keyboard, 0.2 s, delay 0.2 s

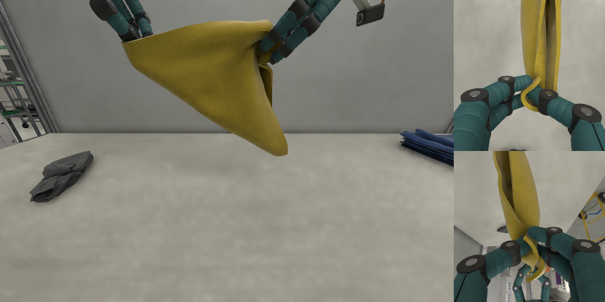R 67 -35 284, -66 75 0, 0 0 -100, 0, tips 0 -5 141, 12 6 143, -12 7 144. L -132 -41 291, 37 93 6, 1 6 -100, 0, tips 0 5 142, 12 -5 144, -12 -7 144. Base. Head 0 25. Camera 1059, 0 42 91, 100 0 0

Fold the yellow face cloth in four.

R> d1 index 0 -1 0 middle 0 -1 -1
